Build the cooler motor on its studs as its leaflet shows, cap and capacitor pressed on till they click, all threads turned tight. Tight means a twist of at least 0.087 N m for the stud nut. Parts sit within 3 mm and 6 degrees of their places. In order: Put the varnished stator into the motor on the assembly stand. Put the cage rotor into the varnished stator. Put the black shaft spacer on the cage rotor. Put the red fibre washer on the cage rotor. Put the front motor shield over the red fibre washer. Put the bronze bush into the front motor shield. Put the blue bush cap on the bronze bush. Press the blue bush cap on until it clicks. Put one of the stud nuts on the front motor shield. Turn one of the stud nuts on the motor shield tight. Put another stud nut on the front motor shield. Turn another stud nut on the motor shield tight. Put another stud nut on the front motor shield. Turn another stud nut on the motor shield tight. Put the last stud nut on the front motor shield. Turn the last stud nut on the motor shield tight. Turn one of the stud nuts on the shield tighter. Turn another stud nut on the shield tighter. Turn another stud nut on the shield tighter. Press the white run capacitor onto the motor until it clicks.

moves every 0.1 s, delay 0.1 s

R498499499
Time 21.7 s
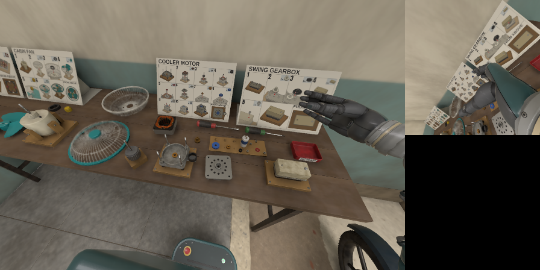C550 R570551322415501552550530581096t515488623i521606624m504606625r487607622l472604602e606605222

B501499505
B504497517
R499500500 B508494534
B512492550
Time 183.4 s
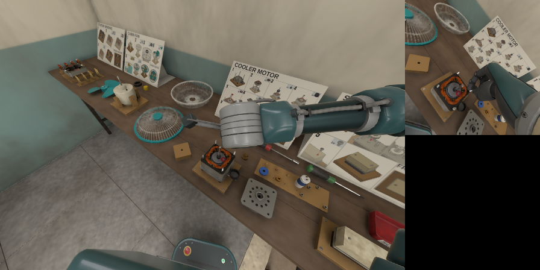C550 R521590316500600500524500597000t506552618i521545618m506545565r490542558l479541553e596527282

Rt506462500i496532497m500500506r500500505l501498505
Rt507472496i496519495m500500505r500499503l500499504
Rm500499503r500500502l500500503
Rt503491498i499504499r500500502l500500502
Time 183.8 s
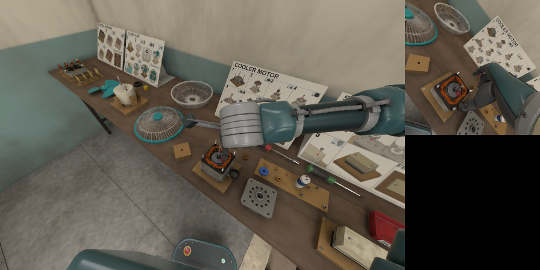C550 R521590316500600500524500597060t512497625i517600625m506544573r490541563l479539557e596527282

Ri500502500r500500502
Rt500505501i500493502r500499502
Rt500511501i500485502
Rt500511501i500484501
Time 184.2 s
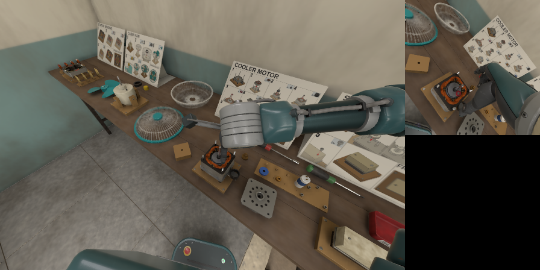C550 R521590316500600500524500597069t515490624i515604624m506543574r490541566l479539559e596527282

Rt500512500i500489500
Rt500511500i500490500
Rt500511500i500488500
Rt500511500i500489500
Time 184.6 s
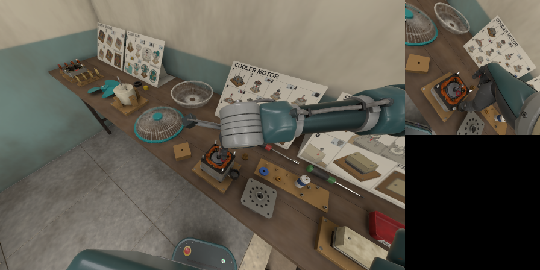C550 R521590316500600500524500597045t515505625i515586626m506543574r490540566l479539559e596527282

Rt500510500i500489500
Rt500510500i500488500
Rt500509500i500488500
Rt500510500i500494500
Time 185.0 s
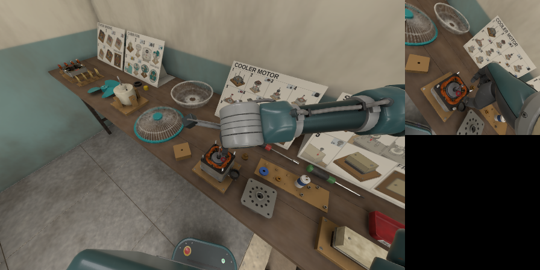C550 R521590316500600500524500597024t515518625i516571626m506543574r490540566l479539559e596527282

Rt500511500i500494500
Rt500502499i500496499
Rt500505498i501490497m500500498r500500498l500500499
Rt500503500i500499500m500501500r499500500l500500501
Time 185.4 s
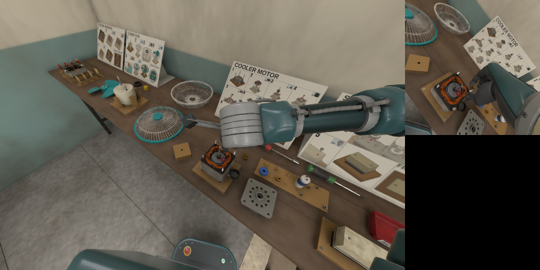C550 R521590316500600500524500597009t515529625i516562626m506543574r490540566l479539559e596527282

Rt500503500i500498500m500501500l500501500
Rt500507499i500495499m500500498r500501498l500500498
Rt499500500i500502500m500500501r501500500l501500500
Rt499500501r500500501l500500501
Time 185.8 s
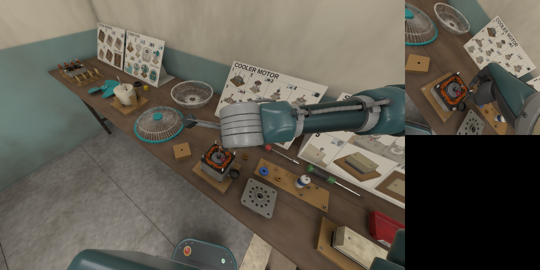C550 R521590316500600500524500597003t515532624i516557625m506544573r490540566l479540559e596527282

Rt500498501
Ri499502501
hold
hold
R499506498500503500500t500503500i500497500
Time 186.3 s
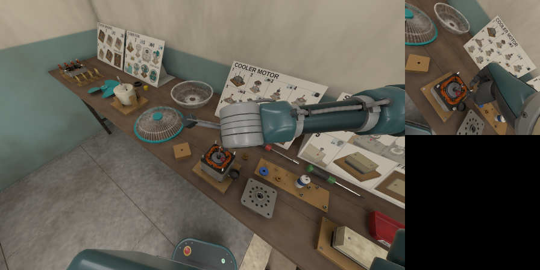C550 R521590316500600500524500597005t515532624i515561626m506544575r490540566l478539560e596527282

R499512498500506500500t500505500i501495500
R499515498501508499500t500505500
R499514499501508499500t500504499i501495499m500499499r500500499l501500499
R499514498501508500500t500501500i500499500l501500500
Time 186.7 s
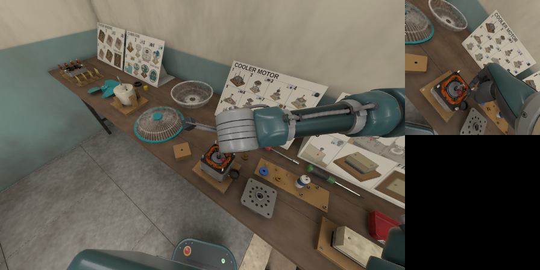C550 R521594316500600501531499595000t515536624i516557626m506544575r490540566l478539560e594529284

R499514498501508500500
R499515498500508499500
R499515499500508499500m500500501
R499514499501508500500
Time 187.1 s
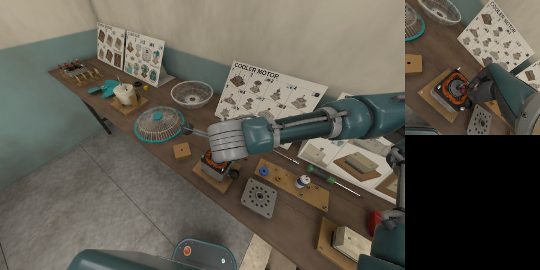C550 R521600316501600501542498591000t515537624i516556626m506543574r490540566l479539560e590533288

R500513498501507500500e493506506
R500511498501506499500t500501500
R499506499
R499503499500502500500
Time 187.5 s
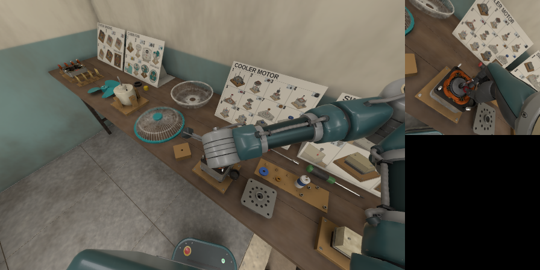C550 R522606315502600503551497586000t515537624i516556626m506543575r490540566l479539560e587536291

hold
hold
hold
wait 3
R498502500501500499500t500505500i501494500
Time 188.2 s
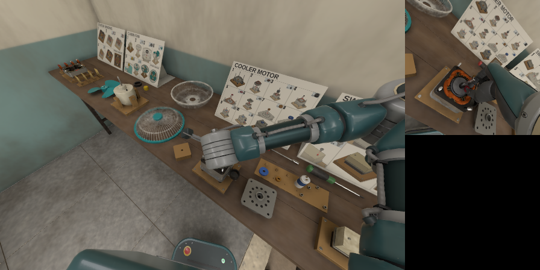C550 R522607315501600502553497585000t515538624i516556626m506543575r490540566l479539560e586537292

R497504500502500499500
R498504500t500502500i500496500
R499503499t501506498i501493498m500500498r500500499l500500499
R499502499t500506498m500500497r500500497l500500497
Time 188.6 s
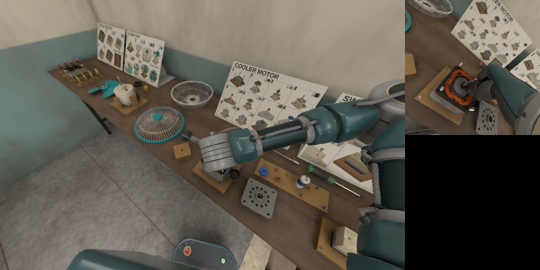C550 R521608316502600504553495585000t515540625i516553626m506543575r490540566l479539560e585538292

R499502499m500500497
Rt500506499i500496499m500500497r500500497l500500498
Rt500505499i500497499r500501499
Rt501508498i501495498
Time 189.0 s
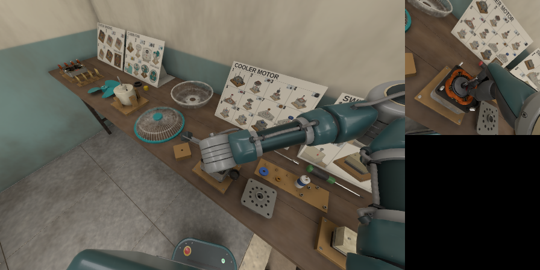C550 R521609316502600504553495585000t515540625i517551626m506543571r490540562l478539557e585539292

Rt501508497i501493497m500500499r500501499l501500499
Rt501509497i501492497m500501498r500501498l501501498
Rt501509497i501491497m500500497r500500497
R499501499m500500497r500500497l500501498
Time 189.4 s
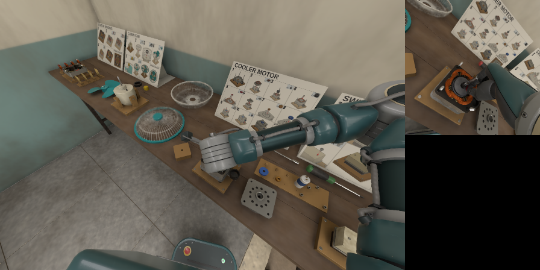C550 R521609316502600504553495585000t515541625i517552625m506544569r490541561l479540555e585538293

Rm500500497r500501497l500500498
Rl500501498
Rm500501498
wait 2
R498501500
R497501500
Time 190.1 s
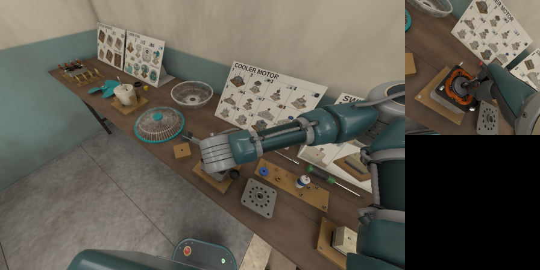C550 R521609316502600504553495585000t515541625i517551626m506545564r490542558l478542552e585539293

R497501500
R497501500
R497501500
hold
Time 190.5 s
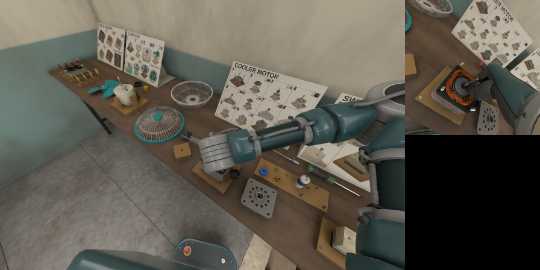C550 R521609316502600504553495585000t515541625i517551626m506545564r490542558l478542552e585539293

hold
hold
R499500499
R499498499
R499496499
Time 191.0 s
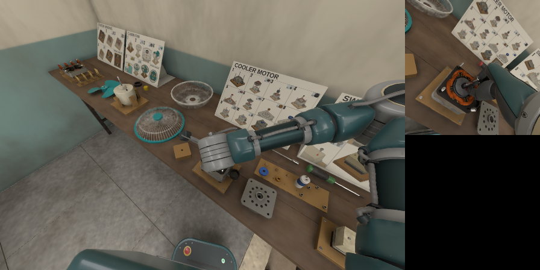C550 R521609316502600504553495585000t515541625i517551626m506545564r490542558l478542552e585539293

R499495499
R499495499t501509497
R499496499
Rt501506498i501495498m500500501l500499500
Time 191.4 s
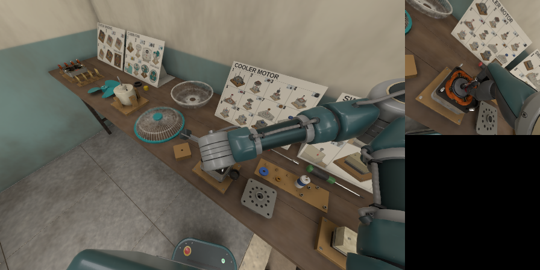C550 R521607316502600504553495585000t515541625i517551626m506545564r490542558l478542552e585538293

Rm500499502r500500501l500499501
Rt501505498m500499503r500499502l501499502
Ri501495498
hold
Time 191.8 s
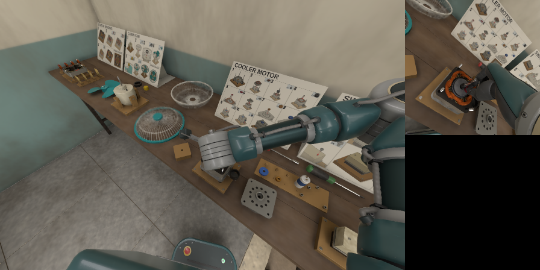C550 R521607316502600504553495585000t515541624i517552626m506544567r490541559l479540554e585537292

Rt500501499i500499500m500500502r500500502l500500502
Rt500493500i499507501m500500505r500499504
Rt500489500i499511500m500500506r500499505
Rt500490500m500500505r500499505l500500502
Rr500500502
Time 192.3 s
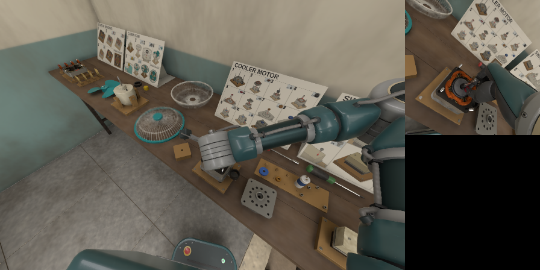C550 R521607316502600504553495585000t515536624i516557626m506543572r490540563l479540556e585537292

Rt500498500i499503500r500500501l500500502
hold
hold
Rl500499501
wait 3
Rt500501500
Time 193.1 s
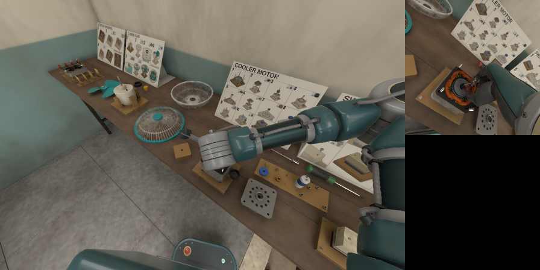C550 R521607316502600504553495585008t515530624i515564626m506544574r490540566l478539559e585537292

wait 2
R498501500499497500500
R498503501499495500500
R499504501
R499504499
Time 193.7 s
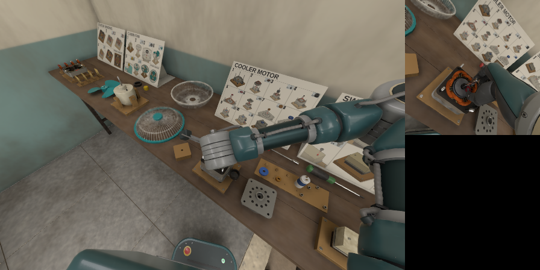C550 R521608316502600503549496587008t515531624i515564626m506544574r490540566l478539559e586538292

R499504499
hold
R499501499
hold
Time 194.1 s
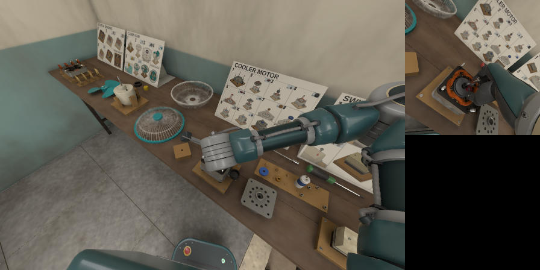C550 R521609316502600503549496587007t515531624i515564626m506544574r490540566l478539559e586539292

hold
R499501499
hold
hold
Rt500499501
R499501500t500498501
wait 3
R499502499500500500500t500502499i500498499l501500500
Rt501507498i501494498m500500498r500500498l501500499
Rt501509498i501492498m500500497r500500497l501500497
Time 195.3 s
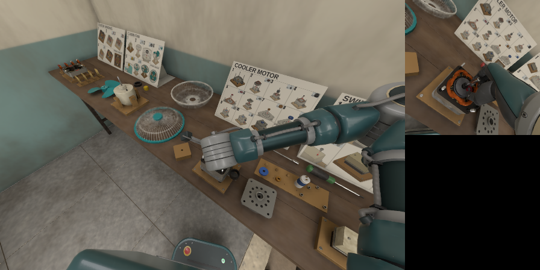C550 R521609317502600503549497587006t515532624i515562625m506544574r490540566l479539559e586539292

Rt501508498m500500497
Rm500500497r500500497l501500497
Rm500500497r500500497
Rm500500497l500500498
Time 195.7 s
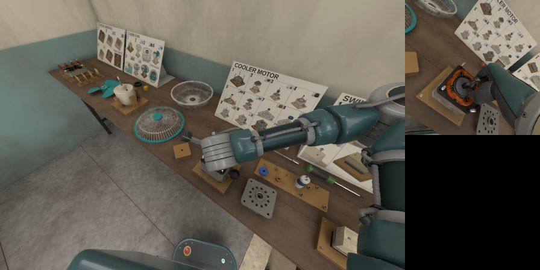C550 R521610317502600503549497587000t516539623i516557624m507544570r490540562l479539556e586539292

Rm500500497r500500497l500500498
Rt500501500m500500497l500500498
Rm500500497r500501498l500501498
Rt499500500i500499500m500500497
Rt500501499i500497499m500501498
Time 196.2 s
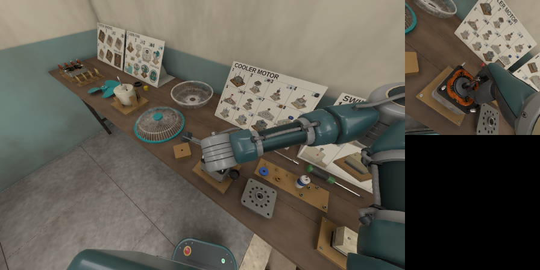C550 R521610316502600503549496587000t516539623i516557624m507544566r491540559l479540553e586539292

Rt500502499m500501498r499501499l500501499
hold
Rr499501499l500501499
Rm500500499r500501499
hold
Rr500501499
Rr500501499
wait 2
